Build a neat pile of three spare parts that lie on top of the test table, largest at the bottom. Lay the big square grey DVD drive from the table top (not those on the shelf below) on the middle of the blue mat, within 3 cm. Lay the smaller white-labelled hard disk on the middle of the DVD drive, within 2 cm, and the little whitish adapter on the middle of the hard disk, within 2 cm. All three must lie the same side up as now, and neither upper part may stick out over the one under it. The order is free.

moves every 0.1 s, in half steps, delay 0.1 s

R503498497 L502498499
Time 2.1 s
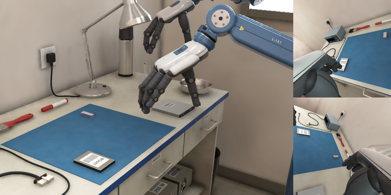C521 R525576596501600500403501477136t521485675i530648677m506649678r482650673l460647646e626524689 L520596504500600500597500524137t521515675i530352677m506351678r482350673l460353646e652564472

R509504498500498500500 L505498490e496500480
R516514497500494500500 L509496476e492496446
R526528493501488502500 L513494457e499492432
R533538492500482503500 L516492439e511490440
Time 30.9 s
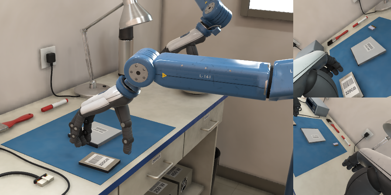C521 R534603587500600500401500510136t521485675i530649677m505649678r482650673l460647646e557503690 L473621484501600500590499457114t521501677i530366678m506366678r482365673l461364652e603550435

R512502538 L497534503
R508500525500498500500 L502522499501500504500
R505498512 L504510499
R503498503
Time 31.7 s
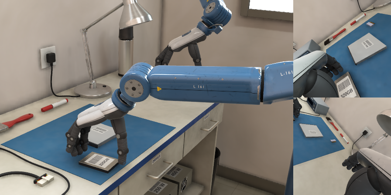C521 R537603597500600500400500507136t521485675i530649677m505649678r482650673l460647646e562495698 L471629486499600500590501456114t521501677i530366678m506366678r482365673l461364652e601550438

R502498496 L503498497
R503498495
hold
R503498497 L502496499
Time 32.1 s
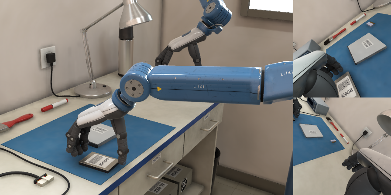C521 R537604597500600500400500507136t521485675i530649677m505649678r482650673l460647646e562495698 L471629485499600500590501456114t521501677i530366678m506366678r482365673l461364652e601550438

hold
hold
L502500499
L500504497
L499506498
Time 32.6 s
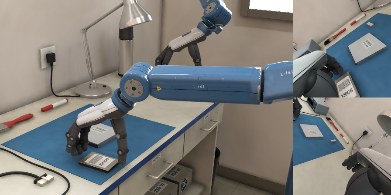C521 R537604597500600500400500507136t521485675i530649677m505649678r482650673l460647646e562495697 L471629485499600500590501456114t521501677i530366678m506366678r482365673l461364652e601550438

L497506497
L497506497
L500506497
L503508500
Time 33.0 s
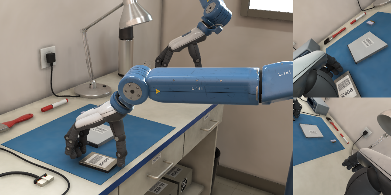C521 R537604597500600500400500507136t521485675i530649677m505649678r482650673l460647646e562495697 L470630485499600500590501456114t521501677i530366678m506366678r482365673l461364652e600550438

L504508499
L503508497
L502506499
L502498499
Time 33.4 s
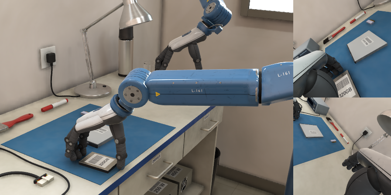C521 R537603597500600500400500507136t521485675i530649677m505649678r482650673l460647646e562495697 L470632485499600500590501456114t521501677i530366678m506366678r482365673l461364652e600550439

L503496497
hold
hold
hold
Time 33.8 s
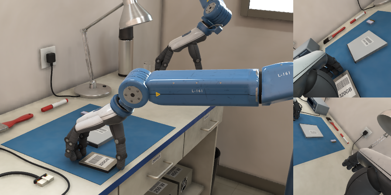C521 R537604597500600500400500507136t521485675i530649677m505649678r482650673l460647646e562495697 L470632485499600500590501456114t521501677i530366678m506366678r482365673l461364652e600550439

hold
L503494500t500498500i500501500m500503500r500503500l500499500
L503492500t500495500i500505500m500506500r500506500l500502501
L502490499t500492500i500508500m500509500r500509500l500506502
L502492499t500490500i500510500m500510500r500510500l500508503
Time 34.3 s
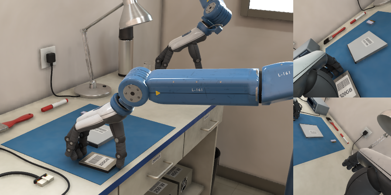C521 R537604597500600500400500507136t521485675i530649677m505649678r482650673l460647646e562495697 L470631485499600500590501456106t522497677i530370678m506371678r482370673l461366652e600550439

L502494499t500489500i500510500m500510500r500510500l500508502
Lt500490500i500510500m500510500r500510500l500509501
Lt500503500i500511500m500499500r500510500l500510500
Lt500494500i500503500m500502500r500504500
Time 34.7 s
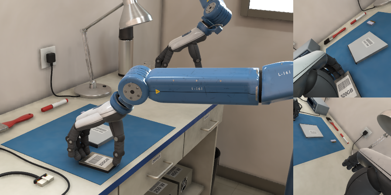C521 R537604597500600500400500507136t521485675i530649677m505649678r482650673l460647646e562495697 L469630485499600500590501456083t522486677i529383678m506382678r482384673l461379655e600550439

Lt500492500i500501500m500503500r500502500l500504500
Lt500490500
Lt500491499i500503499m500505499r500502500l500502500
Lt500493499
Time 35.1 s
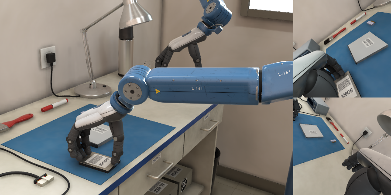C521 R537604597500600500400500507136t521485675i530649677m505649678r482650673l460647646e562495697 L469630485499600500590501456076t521480677i529386678m506382678r482387673l461384655e600550438

Lt501493499i500503500
Lt501491499i500504500m500505499
L504498499t501490499
Li500505500m500506500
Lt501488499
hold
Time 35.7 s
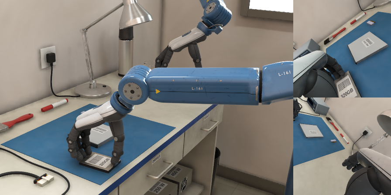C521 R537604597500600500400500507136t521485675i530649677m505649678r482650673l460647646e562495697 L470630485499600500590501456075t522480676i529386678m506382678r482388673l461386655e600550438

Lt501486499i500506500m500507499
hold
L502496499502500499500t501484498i500508499
L501484502
L500466506t501482498i500509499m500508499
L497452524500502500500
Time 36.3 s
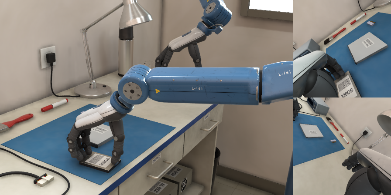C521 R537604597500600500400500507136t521485675i530649677m505649678r482650673l460647646e562495697 L470629485499600501590501456075t522480677i530386678m506382678r482388673l461386655e600550438

L494448545500506500500t501480497i500510499m500509498
L488456574500508500500
L482470595500508500500t501478497i500511499
L483486608500510500500t501477497
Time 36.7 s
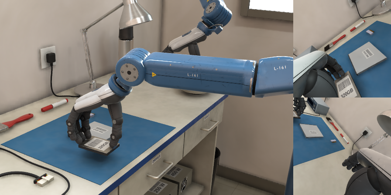C521 R537603597500600500400500507136t521485675i530649677m505649678r482650673l460647646e562495698 L468620495499600501588501453075t521480677i530386678m506382678r482388673l461386655e597550441

L481494606500510500500t502476496i500512498m500510498
L485502598500508500500t502475496
L487508586501506502500
L491514569501506502500
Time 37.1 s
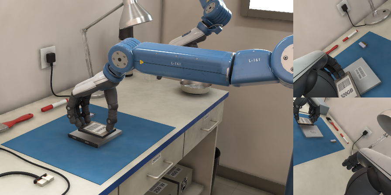C521 R537604597500600500400500507136t521485675i530649677m505649678r482650673l460647646e562495697 L463619518500600500585500447075t521480677i530386678m506382678r482388673l461386655e588549454

L495522549
L498522525
L501520510
L503510500
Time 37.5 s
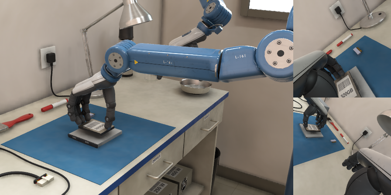C521 R537604597500600500400500507136t521485675i530649677m505649678r482650673l460647646e562495697 L462624530500600501583500444075t521480677i530386678m506382678r482388673l461386655e584549463

hold
hold
hold
L502498499
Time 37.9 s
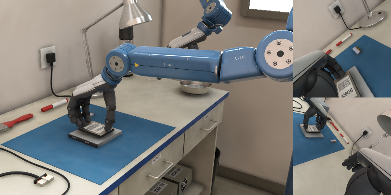C521 R537603597500600500400500507136t521485675i530649677m505649678r482650673l460647646e562495697 L462625530500600501583501445075t521480677i530386678m506382678r482388673l461386655e584549463

L502502499
L500504500
L500506500
L499504498500500503500
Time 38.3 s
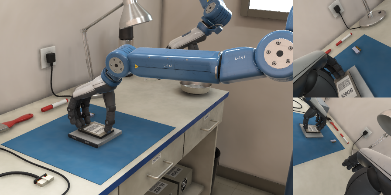C521 R537604597500600500400500507136t521485675i530649677m505649678r482650673l460647646e562495697 L461626530500600501583501445075t521480677i530386678m506382678r482388673l461386655e584549464

L502506499
L503506497
L502496499
L503496497
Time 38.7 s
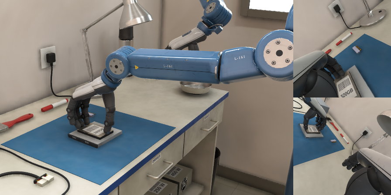C521 R537603597500600500400500507136t521485675i530649677m505649678r482650673l460647646e562495697 L461627530499600501583501445075t521480677i530386678m506382678r482388673l461386655e584549464

hold
hold
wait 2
L503498500t502474496i500513499
Lt501484498i500507500m500506499r500496500l500497501
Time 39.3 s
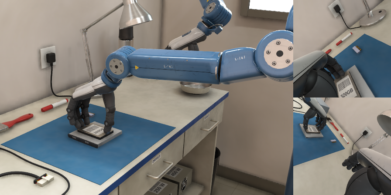C521 R537604597500600500400500507136t521485675i530649677m505649678r482650673l460647646e562495697 L461627530499600501583502445075t521480677i530386678m506382678r482388673l461386655e584549464

Lt501501500i500496500m499497499r500489500l501493501
Lt500513500i500488500m499492500r500485500l501486499
Lt500516500i500486500m500491500r500488500l501491499
Lt500517500i500492500m500494500r500494500l500495499
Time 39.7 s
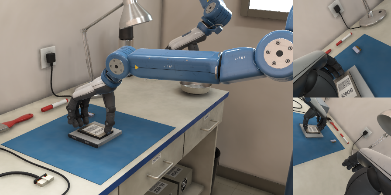C521 R537604597500600500400500507136t521485675i530649677m505649678r482650673l460647646e562495697 L461627530499600501583501445089t521487677i530377678m505376678r482375673l461373655e584549464

Lt500506500l500498499
Lt501500500
hold
Lt500498500l499496499
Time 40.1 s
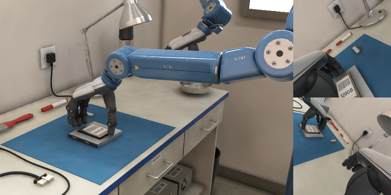C521 R537604597500600500400500507136t521485675i530649677m505649678r482650673l460647646e562495697 L461627530499600501583502445102t521496677i530373678m506372678r482372673l462374655e584549464

L502496499
L502492499
L502488499
L504480499
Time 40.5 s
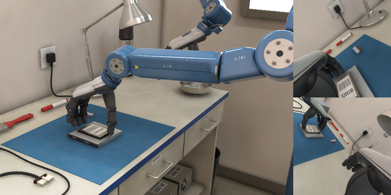C521 R537604597500600500400500507136t521485675i530649677m505649678r482650673l460647646e562495697 L461626530499600501583502445101t521495677i530373678m506372678r482372673l461370654e584549464

L504472499
L502468499
L502474499
L502484499
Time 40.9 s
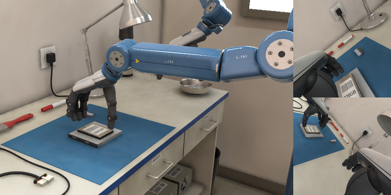C521 R537604597500600500400500507136t521485675i530649677m505649678r482650673l460647646e562495697 L461621530498600501583502445101t521495677i530373678m506372678r482372673l461370654e584549463

hold
hold
hold
L498496513t500498500i500502500m500502500r500502500l500505501
L494496529t500495500i500505500m500505500r500505500l500508501
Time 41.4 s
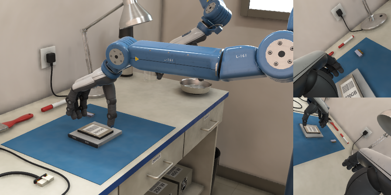C521 R537604597500600500400500507136t521485675i530649677m505649678r482650673l460647646e562495697 L461620530499600501583502445101t521495677i530373678m506372678r482372673l461370654e584549462

L490498546t500491500i500508500m500508500r500508500l500510501
L486498560500498500500t500490500i500510500m500510500r500510500l500509500
L482498574t500489500i500510500m500511500r500510500l500505500e458480550
L479498585t500499500i500501500m500501500r500506500e441464536
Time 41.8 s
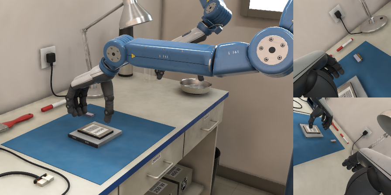C521 R537604597500600500400500507136t521485675i530649677m505649678r482650673l460647646e562495697 L458620540499600501584501445084t521486677i530381678m506381678r482380673l461382655e580548470

L476498588500498503500t500489500i500506500m500502500r500505500l500502500e428452531
L477500586501496502500t500499500i500503500m500503500r500502500e428446536
L479506579t500497500i500504500m500505500r500502500l500502500e436446545
L482510571503498503500t500495500i500503500m500501500e445450553
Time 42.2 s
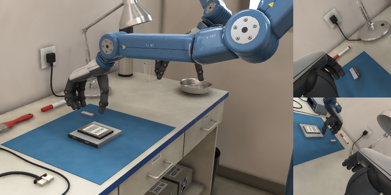C521 R537604597500600500400500507136t521485675i530649677m505649678r482650673l460647646e562495697 L453621559500600500585500447068t522477677i530389678m506387678r482388673l461385655e566538478

L488514556t501483498i500509499m500503499e458456552
L490516540t500499500i500501500m500501500e468464549
L496518520t499507500i500497500e479476537
L500516506501498502500e488484523
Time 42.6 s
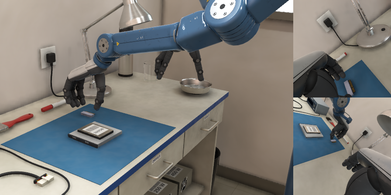C521 R537604597500600500400500507136t521485675i530649677m505649678r482650673l460647646e562495697 L449625573500600501585501447054t522468676i530395678m506390677r482389673l461386655e556529488

L502508499t500504500e495490515
Le498494510
hold
hold
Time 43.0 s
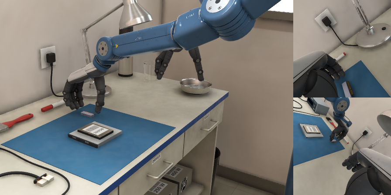C521 R537604597500600500400500507136t521485675i530649677m505649678r482650673l460647646e562496697 L449628574499600501585501448066t521477676i530390678m506390678r482389673l461386655e555528491

hold
L503502500
L503506500500500503500e492488515
L503506500e488486513
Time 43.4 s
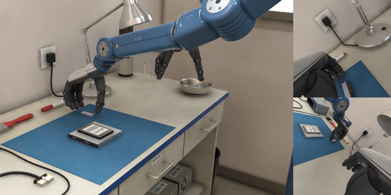C521 R537604597500600500400500507136t521485675i530649677m505649678r482650673l460647646e562496697 L449628574499600501585501448066t521477676i530390678m506390678r482389673l461386655e555528491

L502506499e489486515
L502506499e490488519
L503506497e492488518
L503506497e492486518
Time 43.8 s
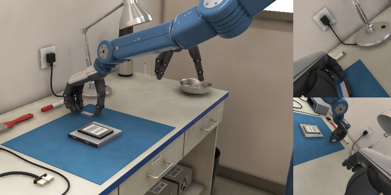C521 R537604597500600500400500507136t521485675i530649677m505649678r482650673l460647646e562496697 L448630574498600501585502448066t521477676i530390678m506390678r482389673l461386655e553526492

L504506499e493488519
L504506499
L504496499
hold
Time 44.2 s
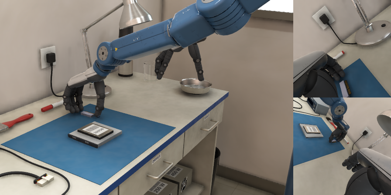C521 R537603597500600500400500507136t521485675i530649677m505649678r482650673l460647646e562495697 L448632574498600501585502448067t521477676i530390678m506390678r482389673l461386655e552524493

hold
hold
hold
hold
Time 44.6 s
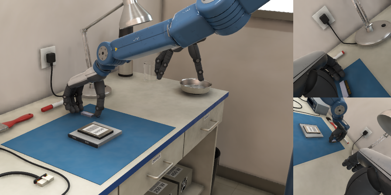C521 R537604597500600500400500507136t521485675i530649677m505649678r482650673l460647646e562496697 L448632574498600501585502448067t521477676i530390678m506390678r482389673l461386655e552524493

L504494499t500498500i500502500m500502500r500503500l500502500
L504490499t500494500i500506500m500506500r500506500l500506500
L504490499t500491500i500509500m500509500r500509500l500509500e490490501
L505490496t500489500i500510500m500510500r500510500l500510500e489486502
Lt500490500i500510500m500510500r500510500l500510500e492490507
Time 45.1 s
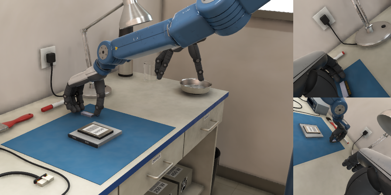C521 R537604597500600500400500507136t521485675i530649677m505649678r482650673l460647646e562496697 L448631574498600501585502448055t521472676i530396678m506396678r482395673l461392655e552524491

Lt500491500i500510500m500510500r500510500l500510500
L504498499t500491500i500510500m500510500r500510500l500510500
Lt500490500i500511500m500499500r500511500l500510500
Lt500489500i500505500m500498499r500506500l500505500
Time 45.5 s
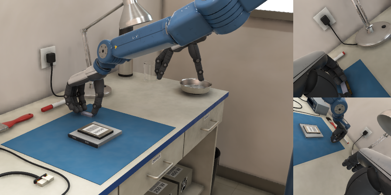C521 R537604597500600500400500507136t521485675i530649677m505649678r482650673l460647646e562495697 L448630574498600501585503448032t521461677i530409678m506407679r482409673l461406655e551523491

Lt500498499i500502499m500503499l500503500
Lt501494497i499504498m500506499
Lt502490496i499507497m500508498
hold
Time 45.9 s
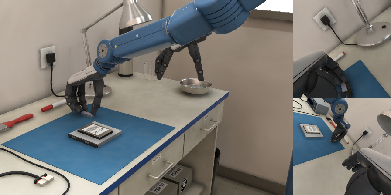C521 R537604597500600500400500507136t521485675i530649677m505649678r482650673l460647646e562495697 L448630574498600501585502448030t520459677i530411678m505406678r482415673l461412655e551523491

hold
hold
L506484498
L506470495
L507452486
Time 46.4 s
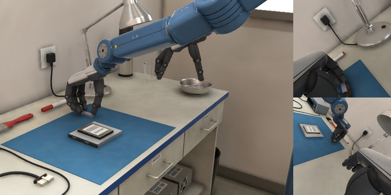C521 R537604597500600500400500507136t521485675i530649677m505649678r482650673l460647646e562496697 L448630574498600501585502448030t520460677i529411678m505407678r482415673l461412655e551523490

L510444472
L516448449502502499500
L522458428500504497500e499494408
L526472414500504497500e505492405
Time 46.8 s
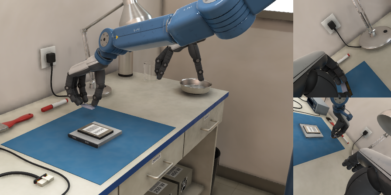C521 R537604597500600500400500507136t521485675i530649677m505649678r482650673l460647646e562495697 L450619568497600501585503448030t520460677i529411678m505407678r482415673l461412655e551524474

L529484411500504497500e510494411
L529496408
L526502411502504496500
L525508417
